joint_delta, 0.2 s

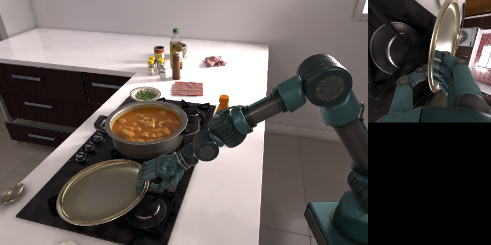R joints 5 30 103 -7 -5 0, 762 -31 84, 79 4 -62, 62 -6 78, 0, tips 0 -6 142, 35 13 146, 12 11 146, -12 11 146, -35 12 146. Camera 647 619 745, -2 -84 -54, -100 2 0

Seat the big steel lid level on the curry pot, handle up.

R495472495497532520500t500522486i500490496m500489495r500490496l500490497
